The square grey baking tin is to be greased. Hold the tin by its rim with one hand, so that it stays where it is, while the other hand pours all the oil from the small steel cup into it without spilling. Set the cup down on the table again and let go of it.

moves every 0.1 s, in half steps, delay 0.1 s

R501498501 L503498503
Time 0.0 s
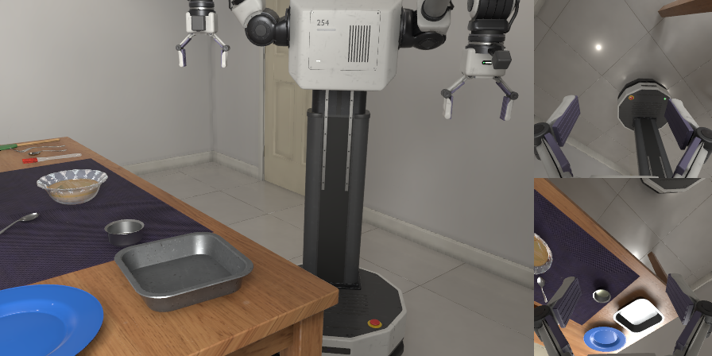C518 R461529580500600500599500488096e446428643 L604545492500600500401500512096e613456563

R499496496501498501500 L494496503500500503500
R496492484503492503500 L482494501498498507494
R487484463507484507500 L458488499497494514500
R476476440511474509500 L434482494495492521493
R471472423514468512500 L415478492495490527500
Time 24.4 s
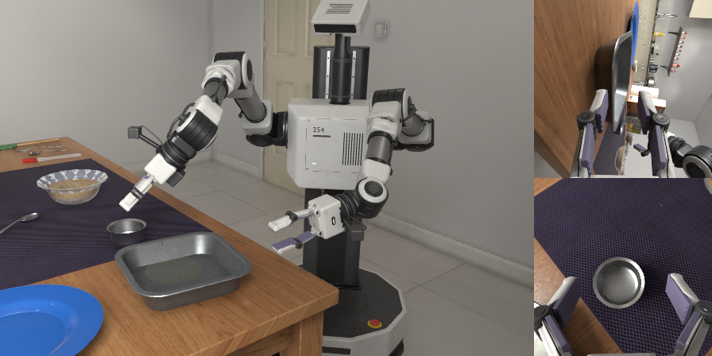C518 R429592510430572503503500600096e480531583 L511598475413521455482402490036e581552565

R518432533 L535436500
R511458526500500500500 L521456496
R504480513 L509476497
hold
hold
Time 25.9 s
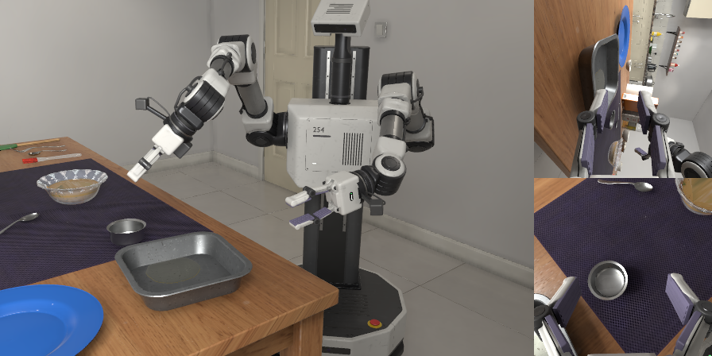C518 R432580516430572503503500600096e482521590 L517587475413521455482402489036e585541568

hold
hold
hold
hold
hold
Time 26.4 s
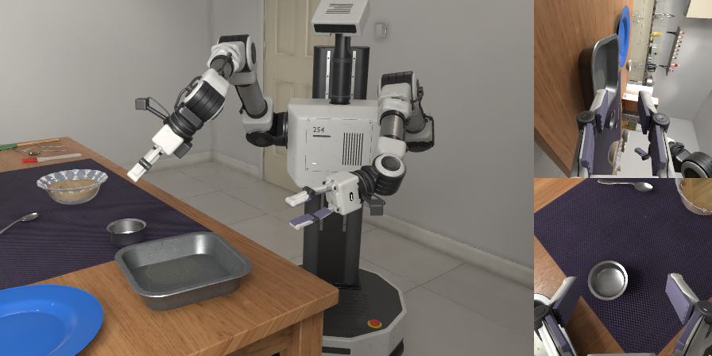C518 R432580516430572503503500600096e482521590 L517587475413521455482402489036e585541568

done
